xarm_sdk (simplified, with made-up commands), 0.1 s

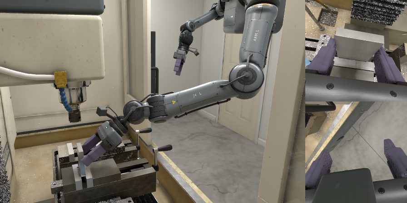R 301 -321 1231, 24 34 -91, -13 -92 -37, 94. L 605 480 1087, 72 38 -58, 46 -89 0, 65. Base. Camera 338 1148 1465, 7 -96 -28, -100 -8 0
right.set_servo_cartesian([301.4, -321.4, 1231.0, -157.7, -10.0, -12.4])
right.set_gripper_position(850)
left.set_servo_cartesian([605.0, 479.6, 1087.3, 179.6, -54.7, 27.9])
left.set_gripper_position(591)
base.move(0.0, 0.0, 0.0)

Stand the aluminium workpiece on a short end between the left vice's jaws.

right.set_servo_cartesian([301.4, -321.1, 1231.0, -157.6, -10.0, -12.4])
left.set_servo_cartesian([605.0, 479.6, 1083.3, 179.6, -54.8, 27.9])
left.set_gripper_position(479)
base.move(-0.1, 0.2, 0.0)
